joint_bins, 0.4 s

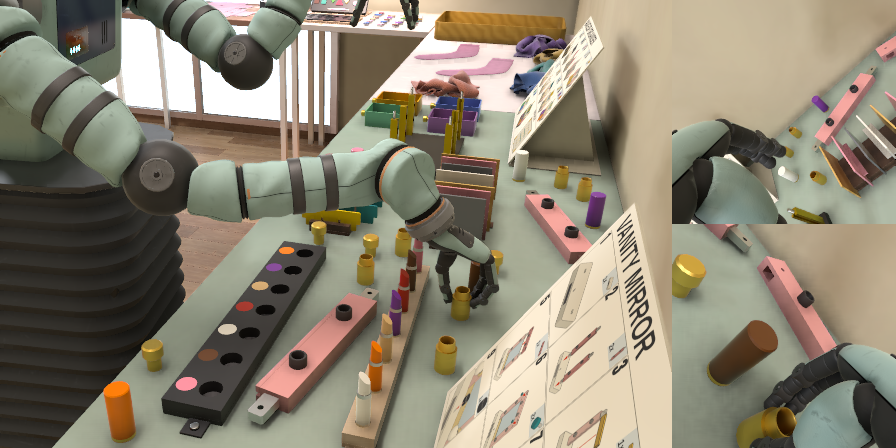R joints 54 16 -15 53 33 -70 40, 682 -188 32, 0 0 -100, 100 -2 0, 20, tips 12 21 105, 20 53 106, 5 54 105. L joints 72 -16 37 112 39 -163 44, 533 214 326, 0 0 -100, -100 0 0, 81, tips 13 10 103, 20 -89 104, 5 -90 105. Torso joints 239. Base. Camera 606 -982 513, -11 89 -43, 99 13 1

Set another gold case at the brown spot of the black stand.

127 128 128 130 128 126 129 13 128 132 127 128 126 127 128 126 128 127 128 127 128 128 129 128 255 128 126 129 128 132 129 128 130 128 128 128 128 128
